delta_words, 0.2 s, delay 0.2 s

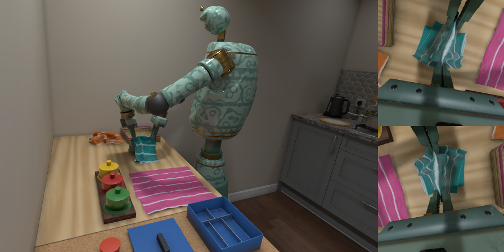R -155 422 1166, -24 96 -12, -45 0 89, 9. L -248 423 1125, 23 96 13, 45 1 -89, 2. Base. Camera 537, 3 28 96, 99 -10 0

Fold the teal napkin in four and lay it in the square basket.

R up 32 near 1 tipaway 0 close 4 L right 1 up 32 cw 1 close 2 B500500500
